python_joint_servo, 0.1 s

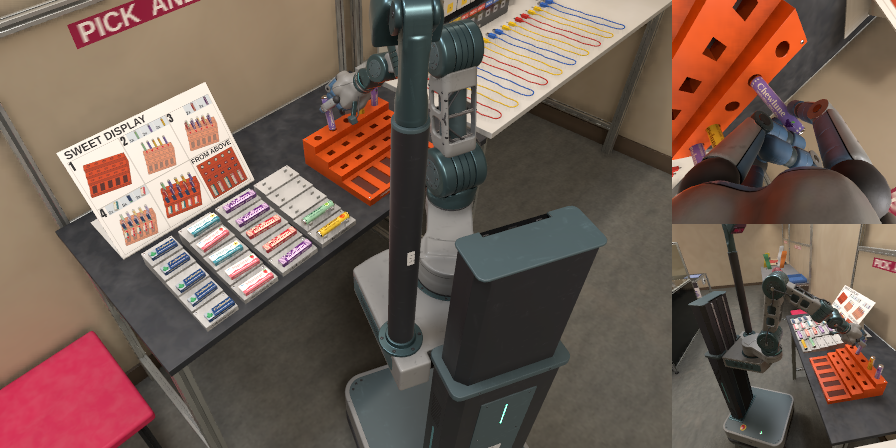R joints 26 -30 4 126 -21 7 -13, 658 76 1014, 61 39 -69, 62 30 72, 0, tips 0 23 126, 19 0 162, 0 -18 94, -15 0 160. Torso joints 575. Base. Camera -615 425 1875, 68 -18 -71, -31 -95 -6
arm.servo_j([0.455, -0.523, 0.063, 2.199, -0.360, 0.124, -0.231])
arm.gripper.move(0.000)
arm.move_thumb(0.000, 0.023, 0.126)
arm.move_index(0.019, 0.000, 0.162)
arm.move_middle(0.000, -0.018, 0.094)
arm.move_ring(-0.015, 0.000, 0.160)
torso.move(0.575)
base.move(0.000, 0.000, 0.000)

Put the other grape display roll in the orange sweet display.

arm.servo_j([0.479, -0.536, 0.056, 2.270, -0.380, 0.003, -0.269])
arm.move_thumb(0.000, 0.029, 0.120)
arm.move_index(0.003, 0.000, 0.155)
arm.move_middle(0.000, -0.023, 0.095)
arm.move_ring(0.000, 0.000, 0.153)
